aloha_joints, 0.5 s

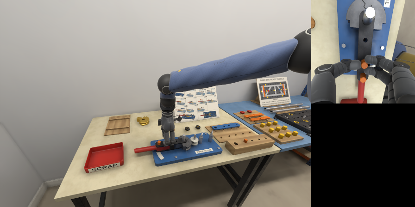R joints 116 10 -111 106 -69 23 -22, 655 94 82, -6 -3 -100, -89 -46 6, 6, tips 0 -16 158, 15 13 159, -15 13 159. Torso joints 588. Base. Camera 146 22 585, 86 23 -45, 26 -97 0
[2.024, 0.176, -1.934, 1.857, -1.203, 0.405, -0.390, 0.04, 0.000, -0.016, 0.158, 0.015, 0.013, 0.159, -0.015, 0.013, 0.159, 0.588, 0.000, 0.000, 0.000]

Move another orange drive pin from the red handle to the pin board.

[2.152, 0.212, -1.945, 1.853, -1.206, 0.530, -0.434, 0.00, 0.000, -0.012, 0.156, 0.015, 0.009, 0.158, -0.015, 0.009, 0.158, 0.589, 0.000, 0.000, 0.000]
